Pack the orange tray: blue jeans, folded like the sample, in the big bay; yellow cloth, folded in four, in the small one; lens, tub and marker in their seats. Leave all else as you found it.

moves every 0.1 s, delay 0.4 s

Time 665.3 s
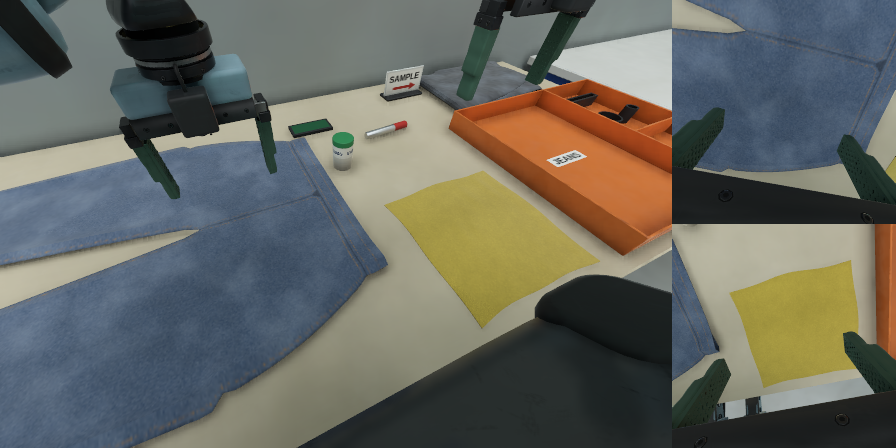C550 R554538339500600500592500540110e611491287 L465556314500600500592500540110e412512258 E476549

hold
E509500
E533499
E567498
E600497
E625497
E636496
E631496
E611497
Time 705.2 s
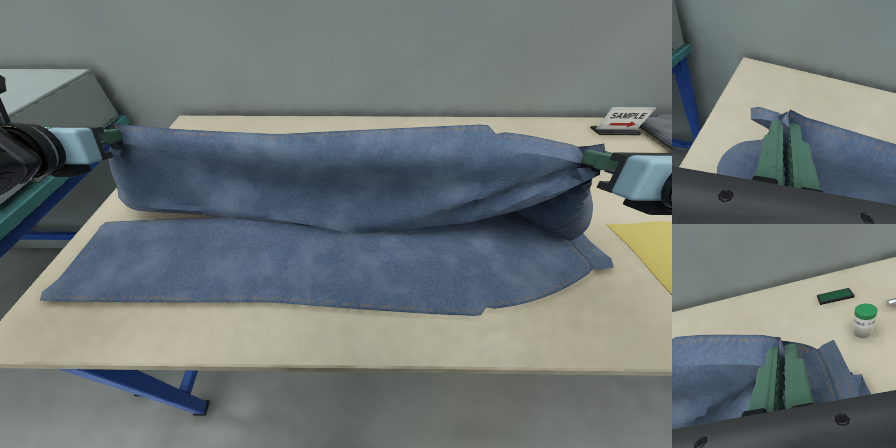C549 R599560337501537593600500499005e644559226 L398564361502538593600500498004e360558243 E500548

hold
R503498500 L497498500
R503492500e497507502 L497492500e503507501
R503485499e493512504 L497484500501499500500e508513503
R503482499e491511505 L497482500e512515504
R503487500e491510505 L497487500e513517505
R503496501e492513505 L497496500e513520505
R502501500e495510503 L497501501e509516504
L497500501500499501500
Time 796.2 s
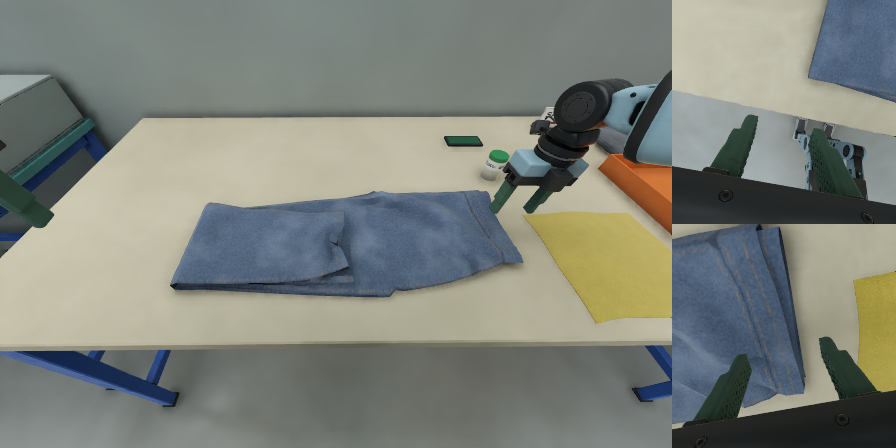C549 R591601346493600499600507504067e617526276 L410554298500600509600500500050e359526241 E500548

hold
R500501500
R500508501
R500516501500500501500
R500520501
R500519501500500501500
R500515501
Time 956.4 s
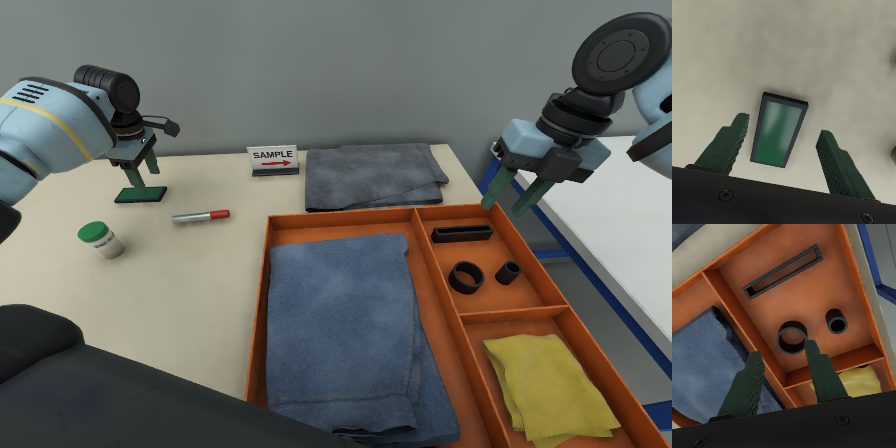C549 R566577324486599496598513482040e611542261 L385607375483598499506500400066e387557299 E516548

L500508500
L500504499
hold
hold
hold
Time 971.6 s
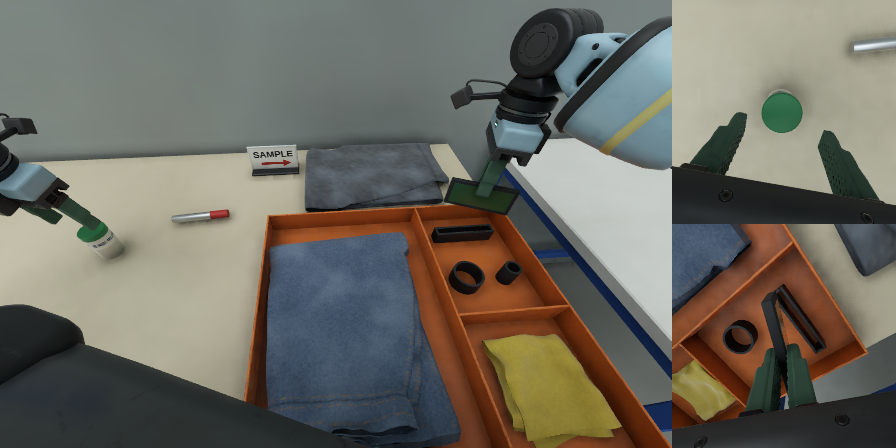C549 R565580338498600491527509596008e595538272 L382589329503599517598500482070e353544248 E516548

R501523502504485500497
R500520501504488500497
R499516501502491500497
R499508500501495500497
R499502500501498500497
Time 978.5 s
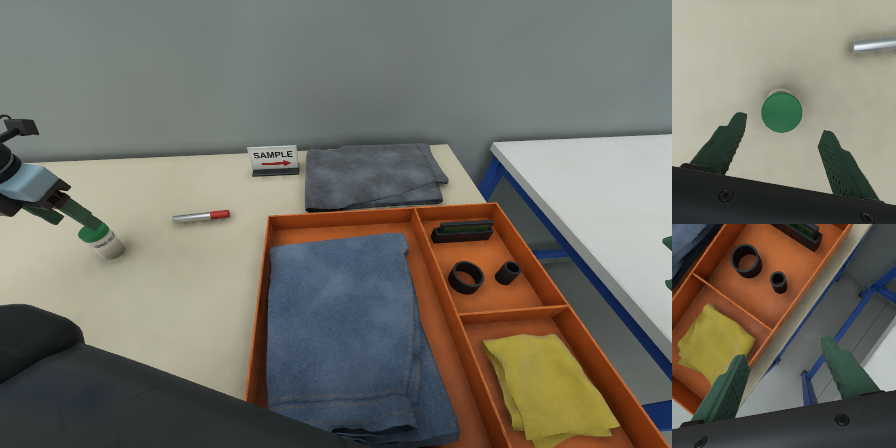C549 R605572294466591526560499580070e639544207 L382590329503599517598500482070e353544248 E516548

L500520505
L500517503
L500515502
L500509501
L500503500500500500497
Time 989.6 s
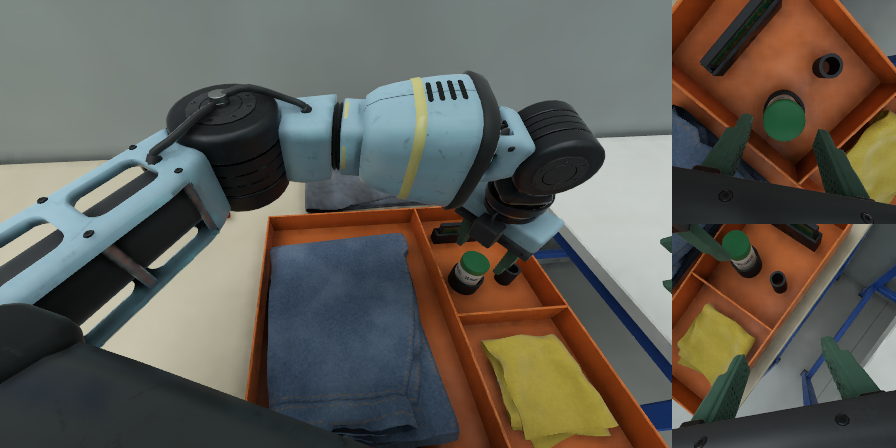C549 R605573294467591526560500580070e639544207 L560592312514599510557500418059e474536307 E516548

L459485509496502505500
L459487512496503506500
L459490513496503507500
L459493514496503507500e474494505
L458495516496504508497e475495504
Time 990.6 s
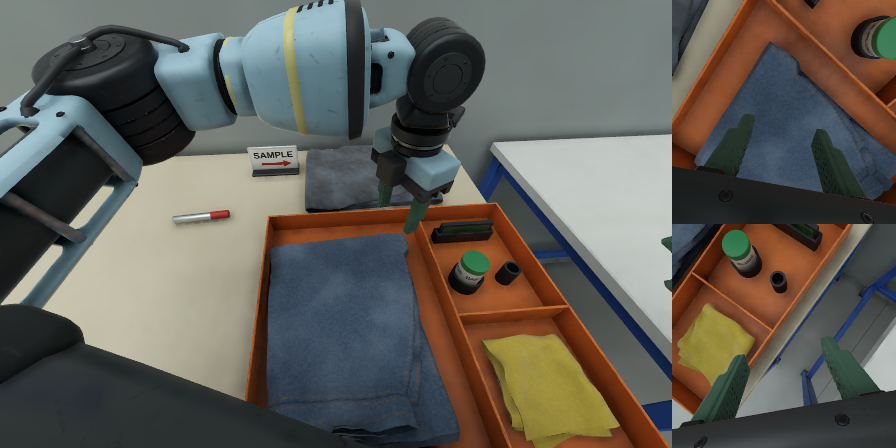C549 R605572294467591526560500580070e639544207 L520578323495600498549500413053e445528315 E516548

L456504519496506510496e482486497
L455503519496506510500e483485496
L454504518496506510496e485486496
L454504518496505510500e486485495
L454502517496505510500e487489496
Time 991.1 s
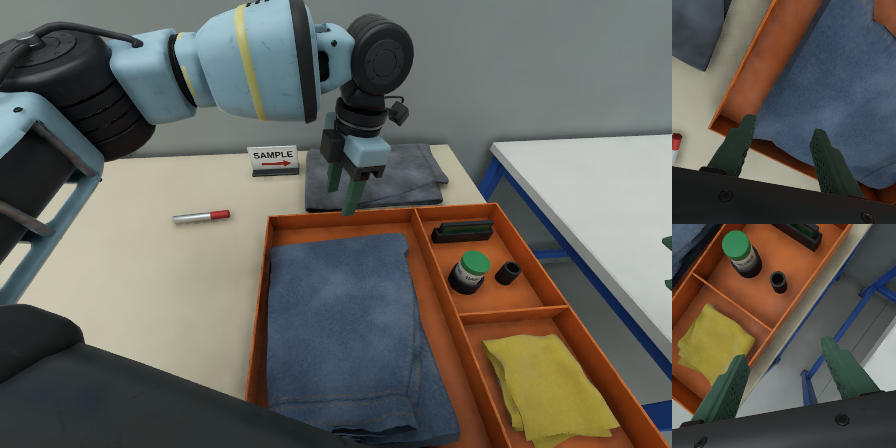C549 R605572294467591526560500580070e639544207 L497579333478597491540500408053e434526315 E516548

L453503517497506511500e488491496
L453504516497506511500e488492496
L454504515498505511497e487497497
L455506514498505510500e486501498
L456510512498505510500e486505499
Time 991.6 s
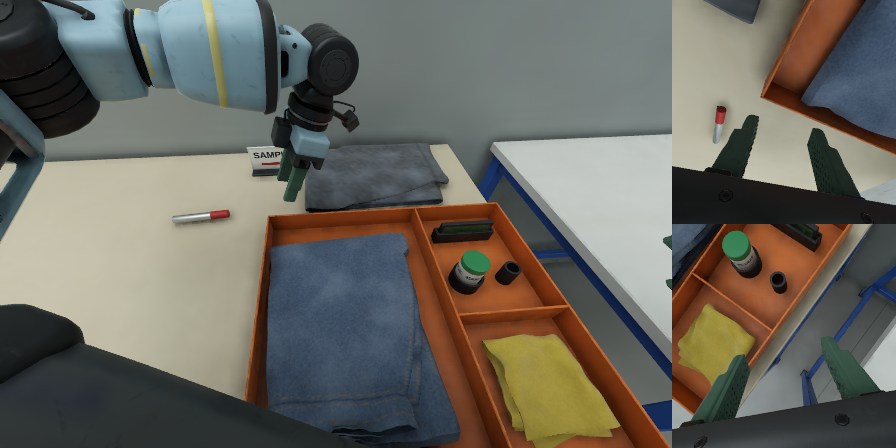C549 R605572294467591526560499580070e639544207 L472581343460591487530500405049e426519313 E516548

L458511511498504509500e486506499
L460516510498503509500e488509500
L463520509499503508497e489509500
L466526507499503507500
L470529506499502506500
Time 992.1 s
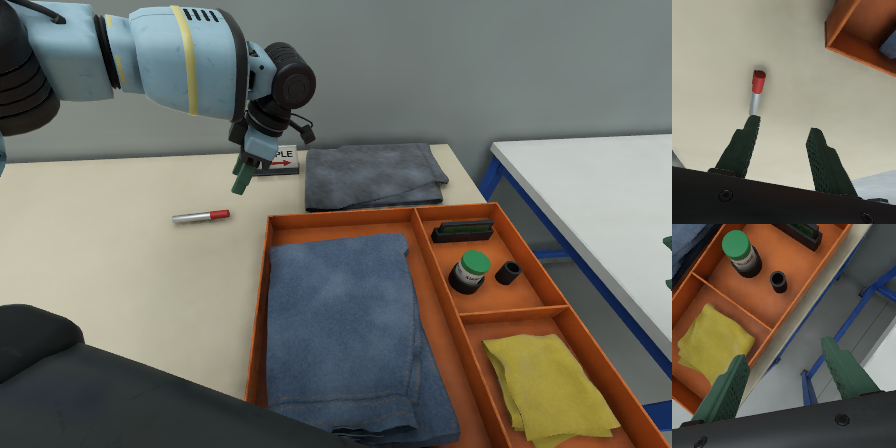C549 R605572294467591526560499580070e639544207 L447584350442581488520500402046e419520311 E516548

L476527505499501505500
L483521503500501503500
L491511501500501502500
hold
hold
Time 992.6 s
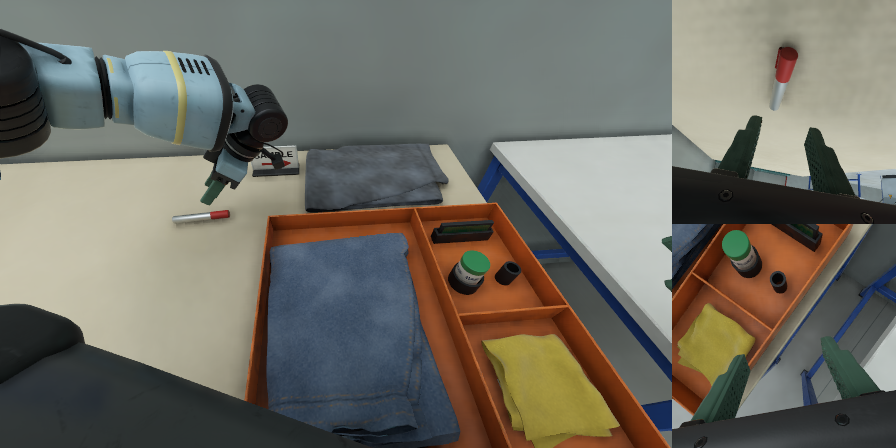C549 R605572294467591526560500580070e639544207 L429597354432572489516500401043e414527312 E516548

L501500500
hold
hold
L501500500
hold
hold
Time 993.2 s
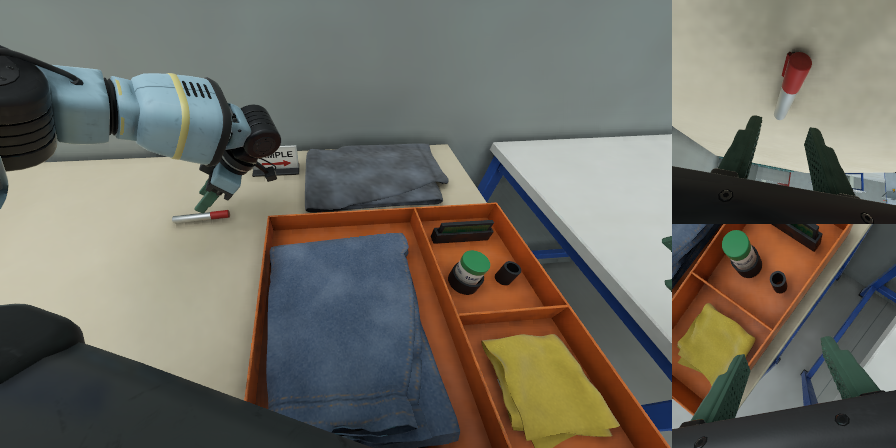C549 R605572294467591526560500580070e639544207 L425602355430571489515500401043e414529312 E516548

hold
L498509500500500500496
L496517500500500500493
L495520500
L496518500e501507501
L497514500e502505501
L498510500500501500500e501505501
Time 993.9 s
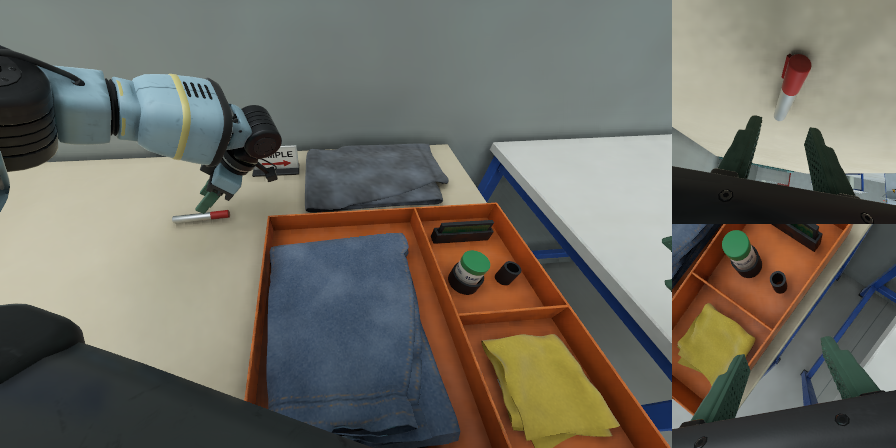C549 R605572294467591526560499580070e639544207 L425604355430571489515500401036e414531313 E516548

L499508501e502503501
L499509500
hold
hold
hold
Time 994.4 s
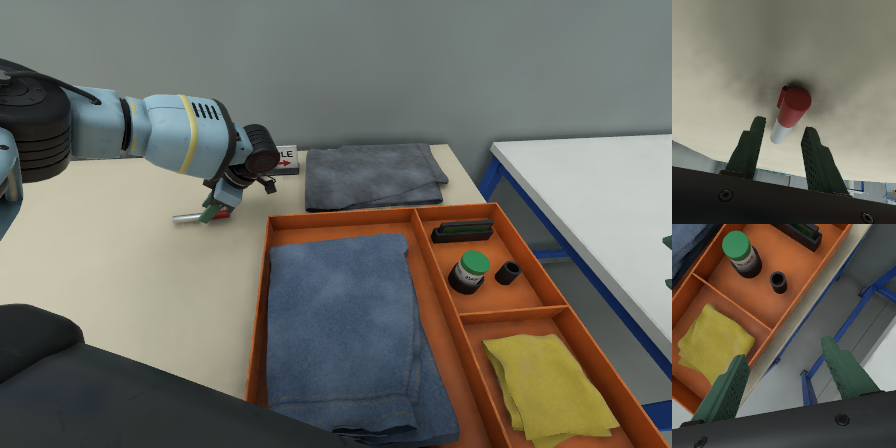C549 R605572294467591526560499580070e639544207 L423612355430571490514500401036e415534314 E516548

hold
L500500500500500500492
hold
L500500500500500500492
L500500500500500500492
hold
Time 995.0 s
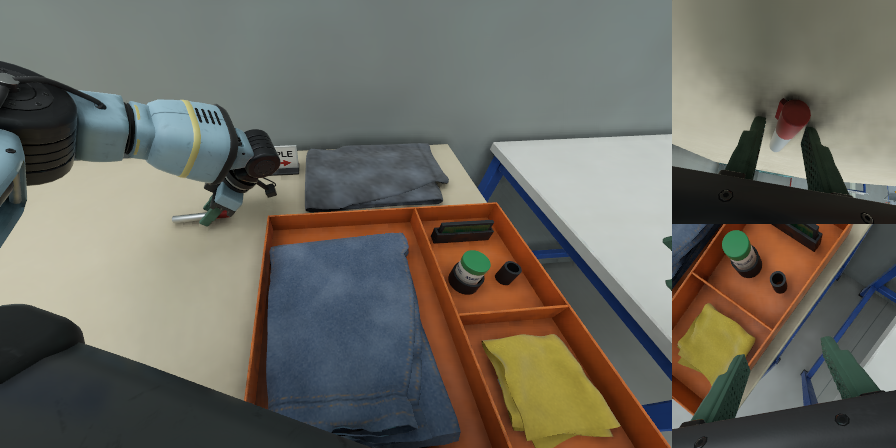C549 R605572294467591526560500580070e639544207 L423613355430571490514500401035e415535314 E516548

L500500500500500500492
hold
hold
hold
L500500500500500500492
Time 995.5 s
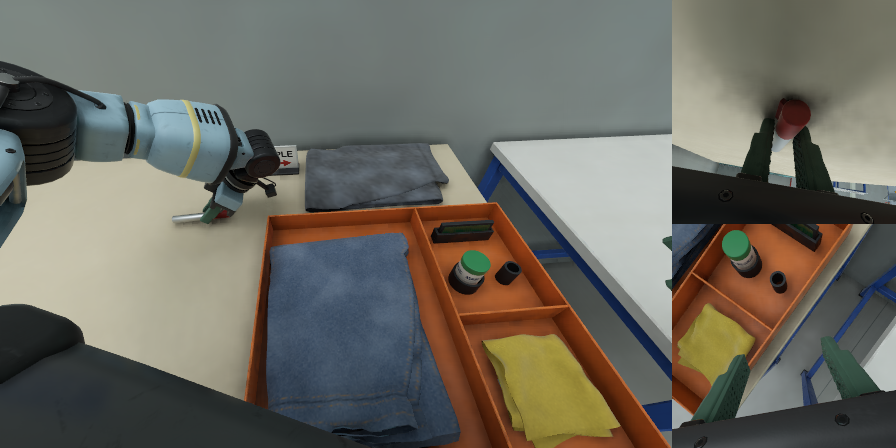C549 R605572294467591526560500580070e639544207 L423613355430571490514500401018e415535314 E516548

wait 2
L500494500
L500487500
L503482499501499499500
L507479499501499498500
L511474499500499496500
L515470499500498495500
L518469498501498494500
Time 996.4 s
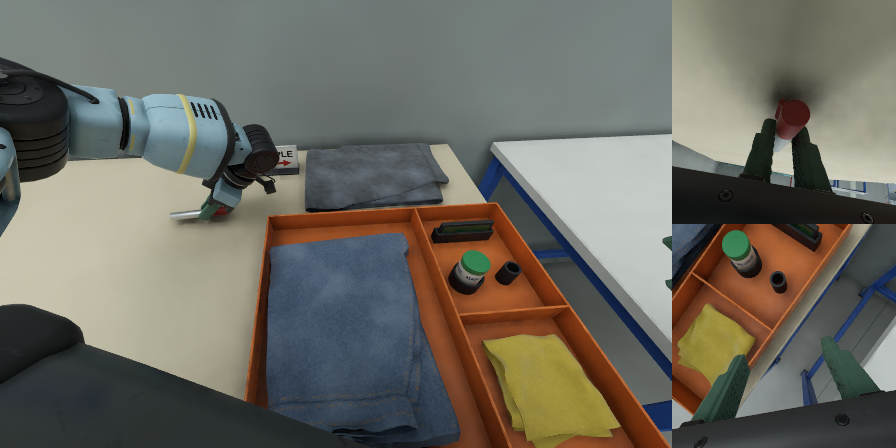C549 R605572294467591526560500580070e639544207 L424609355430571490515500401017e414532313 E516548

L520470497501498494500e501482496
L523472496501498492500
L527475496502498491500
L529478495502497490500
L532480494502497489500
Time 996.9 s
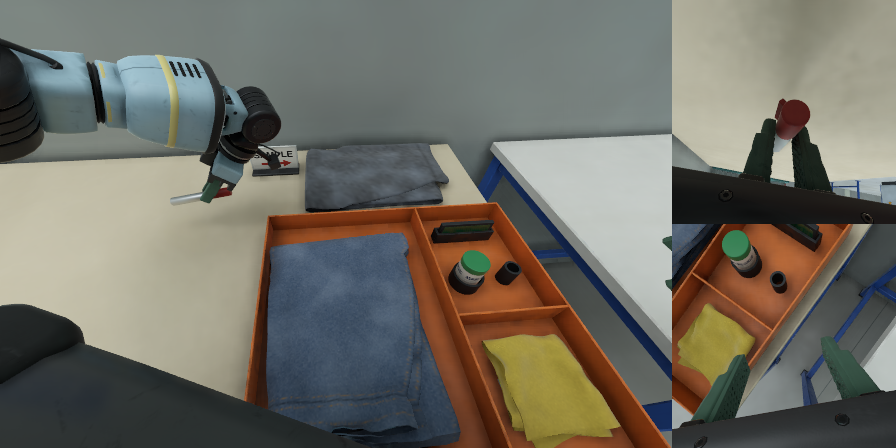C549 R605572294467591526560500580070e639544207 L432593354438578489517500402017e412524311 E516548

L534482493503497488500e503490498
L536484492503497487500e503490498
L538485492503497487500e503492498
L539487492503497486500e503495499
L540489492503497486500e504495499
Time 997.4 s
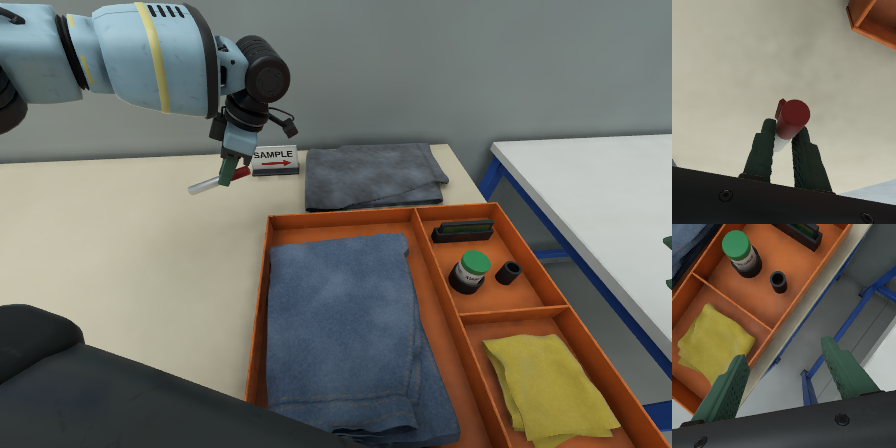C549 R605572294467591526560500580070e639544207 L448581351454588490522501403017e413518310 E516548

L540490492503497487500
L540490492504497487500
L540491492504497487500
L540493492504497487500e507498501
L540494492503497488500e508496500
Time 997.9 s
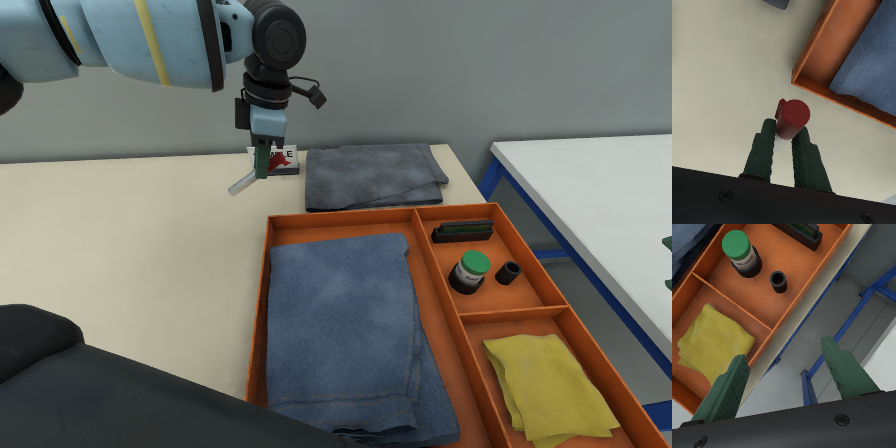C549 R605572294467591526560500580070e639544207 L469575346478597494528500404017e416515309 E516548

L539493492504497489500
L539494492504497489500
L539496492504497489500
L538496492504497490500e513497501
L539496491504497490500e514495500
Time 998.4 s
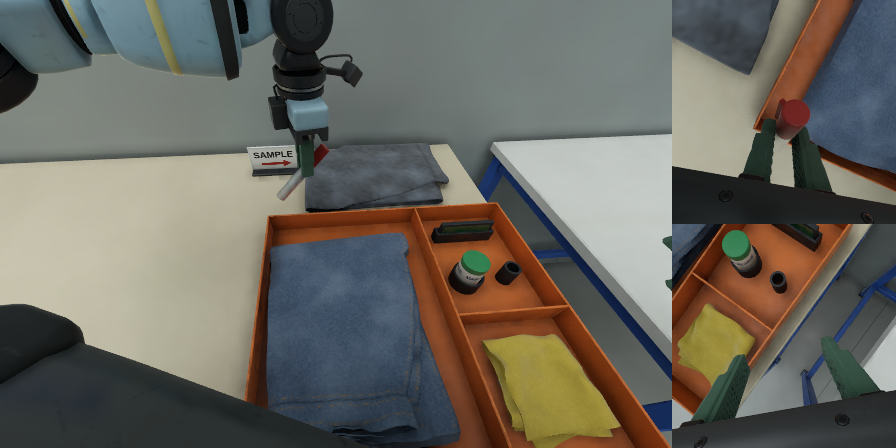C549 R605572294467591526560499580070e639544207 L491570342500600500533500406017e420513310 E516548

L538497491504496490500
L537498491504496491500
L537498491504497491500
L538498490504497491500
L537498489504497491500e518496499
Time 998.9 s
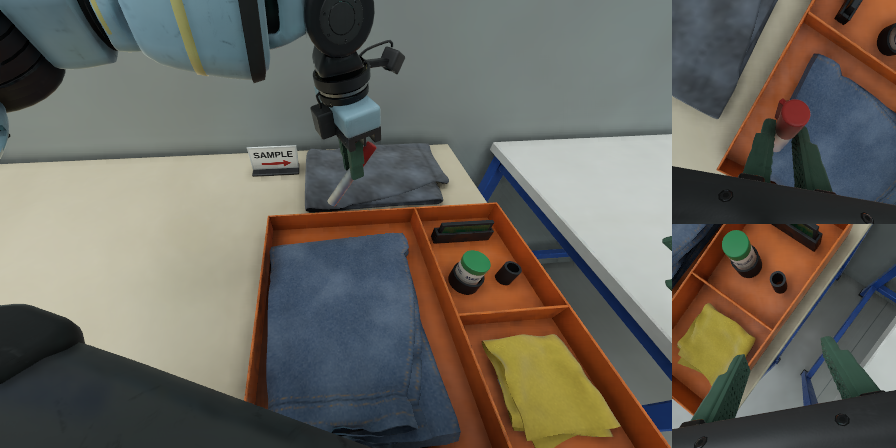C549 R605572294467591526560500580070e639544207 L512568337518598508540500408017e427512310 E516548

L536499488504497491500e518495498
L536499488504497492500e518497498
L536500487504497492500e521498498
L536499486505497491500e521497497
L535500485505497491500e522496496
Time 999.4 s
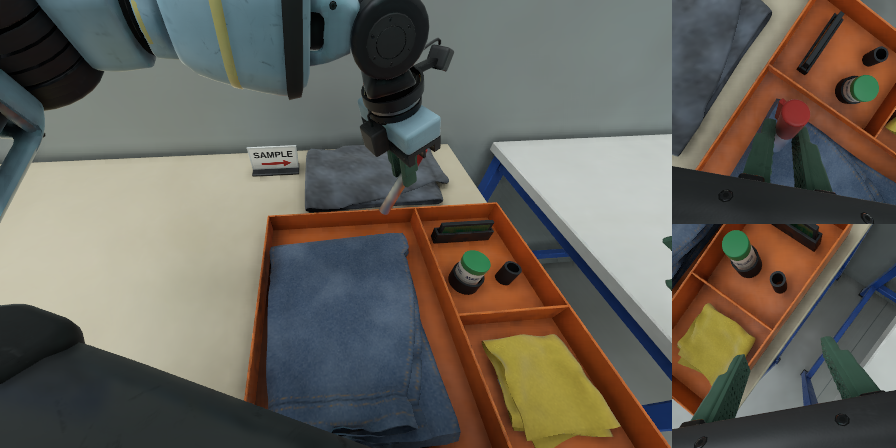C549 R605572294467591526560499580070e639544207 L532568332533593517545500411017e437512310 E516548

L535501485505497492500
L535502486505497492500
L535504486505497492500
L535506487504497492500e528502493
L535509487504497493500e530502491
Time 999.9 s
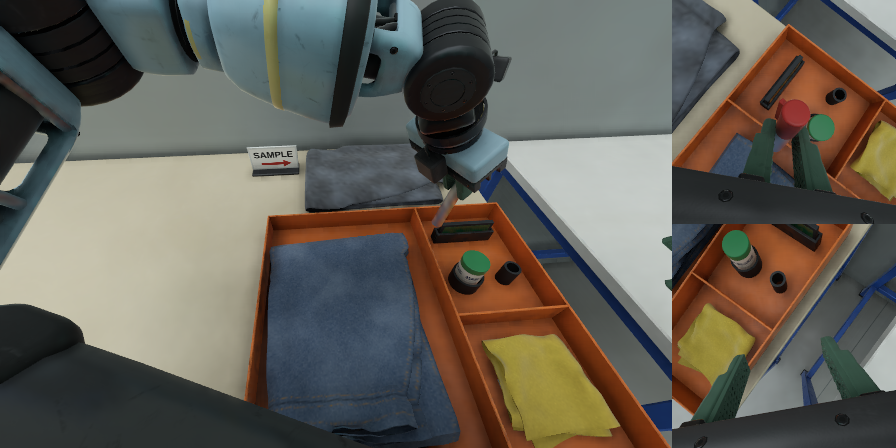C549 R605572294467591526560499580070e639544207 L551568324545585527550500414017e450510309 E516548

L534512488505497493500e531506491
L534514489505498493500e529510492
L530520491503498495500e528515493
L526523494502498496500e527517493
L517524496502499498500
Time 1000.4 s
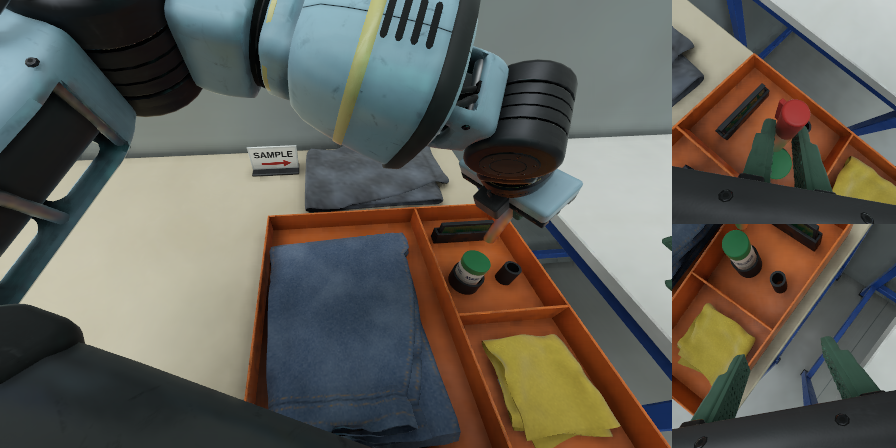C549 R605572294467591526560499580070e639544207 L570572317554576536555500417017e465512304 E516548

L508520498
L502511499
hold
L499500500
hold
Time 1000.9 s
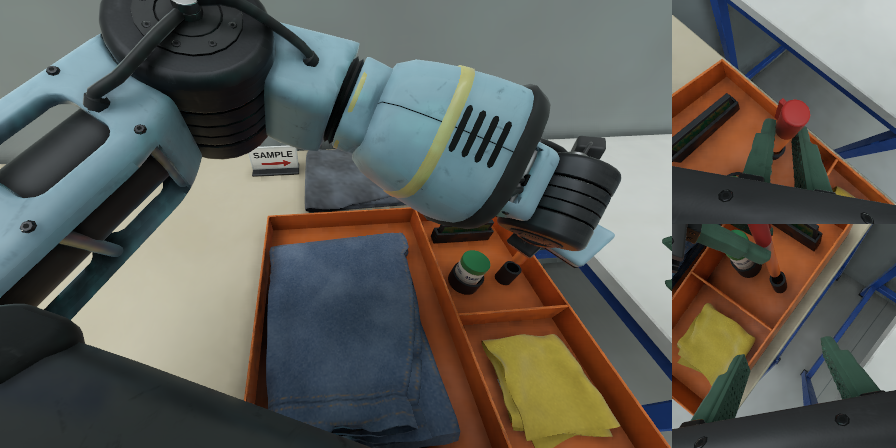C549 R605572294467591526560500580070e639544207 L581583314557571541557500418017e477520302 E516548

hold
hold
hold
L499500500
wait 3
L501502500
L502504500
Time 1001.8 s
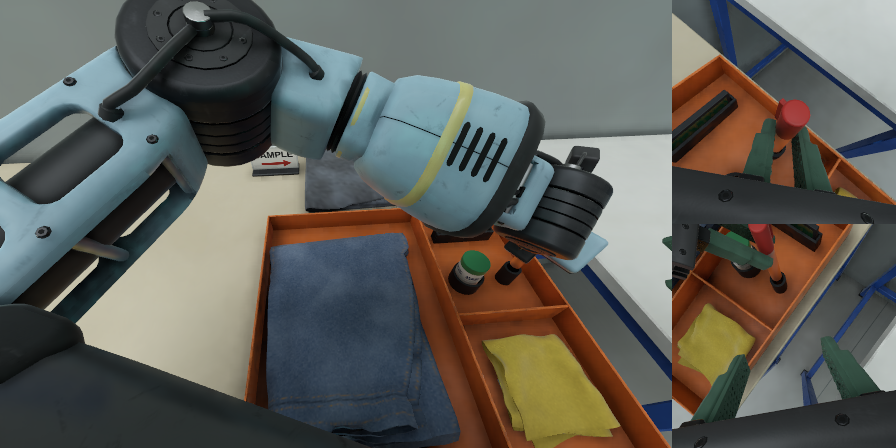C549 R605572294467591526560500580070e639544207 L581584314558571541557500418017e477520302 E516548

L502505500
L501505501
L500505501500500499500
L500504500
L500504500
L500505500
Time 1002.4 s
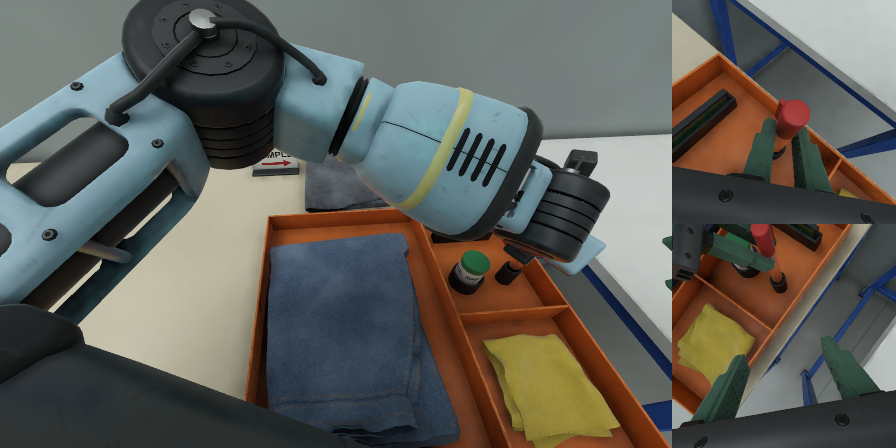C549 R605572294467591526560500580070e639544207 L582586314557571541557500418017e477522302 E516548

hold
hold
hold
L500504500
L500509499
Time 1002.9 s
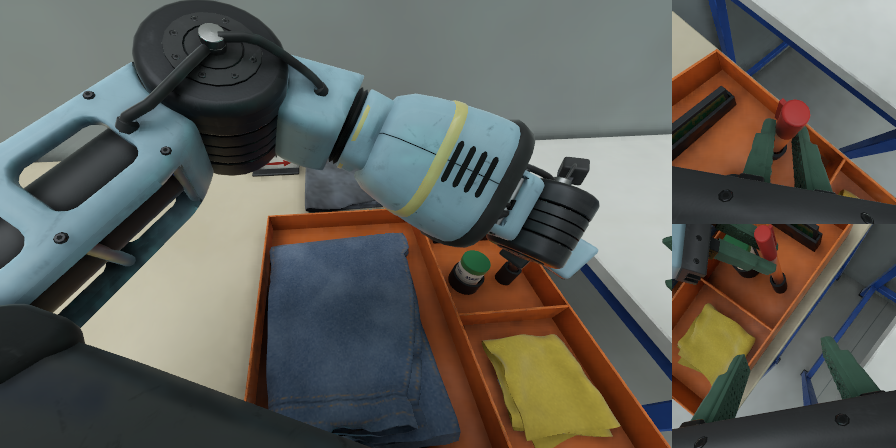C549 R605572294467591526560500580070e639544207 L582588314558571540557500418017e477524302 E516548

L500511499e503503499
L500510500
L499510500
L499510499
L500508500
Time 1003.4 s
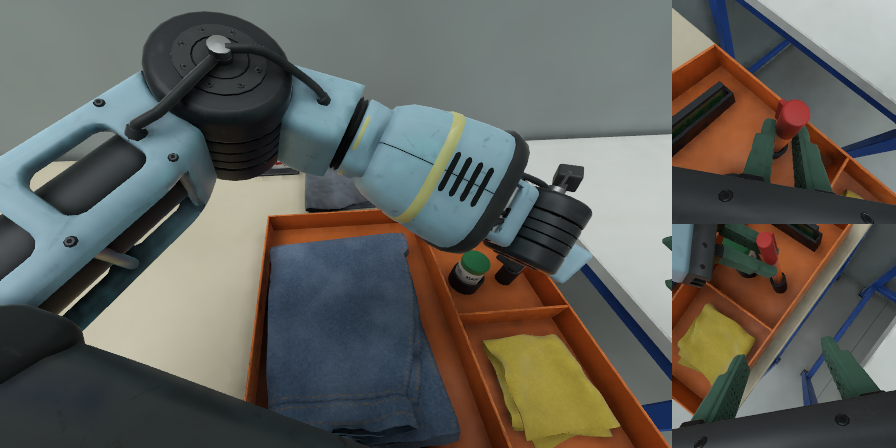C549 R605572294467591526560500580070e639544207 L582591314558571540557500418017e478525302 E516548

L500506500
L500505500
L500504500
L500503500
hold
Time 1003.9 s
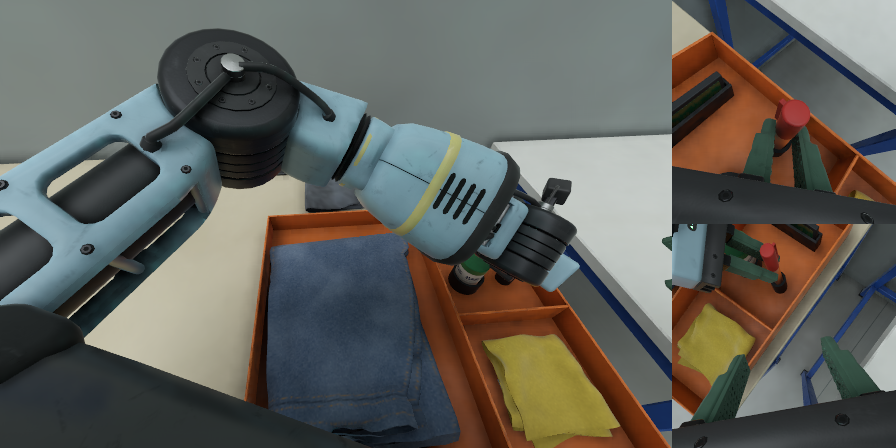C549 R605572294467591526560500580070e639544207 L581596314558571540557500418017e479528303 E516548

hold
L500502500500500501518
L500501500
hold
L499498500
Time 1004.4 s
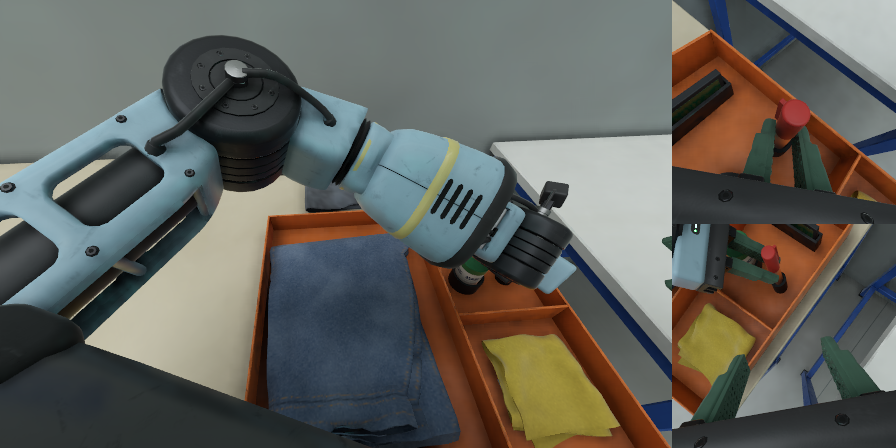C549 R605572294467591526560499580070e639544208 L581597314558570541557500418017e479528303 E516548

L494493496
L489486492500500500506
L484479488e485479503
L480476487499500500505e482476503
L478478490499500501500e480477503
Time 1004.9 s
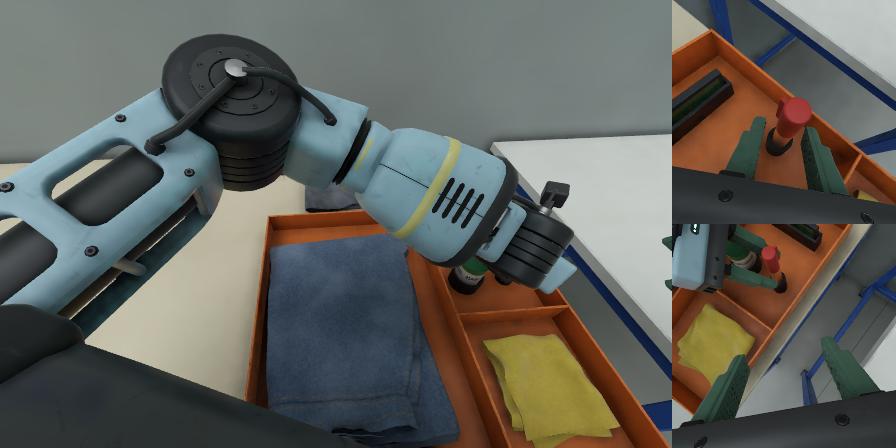C549 R605572294467591526560500580070e639544207 L580596313558571541557500418035e478527303 E516548

L475481494498499503505
L468477496496499506500
L460474496495499507505
L455474497495499507500e462473501
L453478498495499507505e461476500
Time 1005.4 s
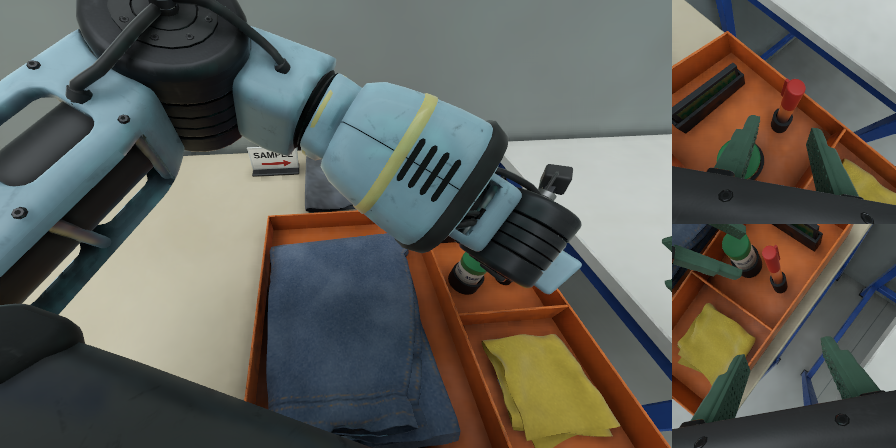C549 R605572294466591526560500580070e639544207 L569584308556572540558500418051e469516305 E516548

L451482499495498507500e459482500
L450486501495498507505e457486500
L448490502495498507500e455491500
L446492503495498507505e453494499
L445496503495498506500e450505501
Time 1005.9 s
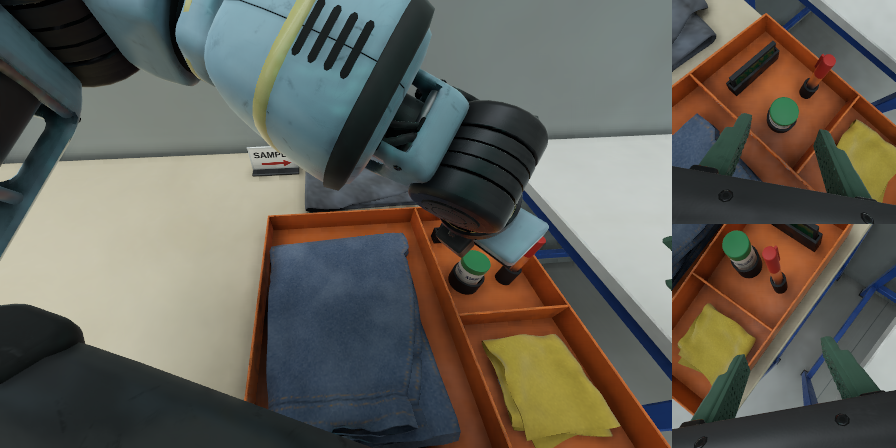C549 R605572294466591526560499580070e639544207 L546572306546582535559500419061e449504305 E516548

L445498504495498506505e449514502
L444500505495498506500e449514498
L444501505496498506504e449510492
L444501505496498505500
L444502504496498505505e449522489
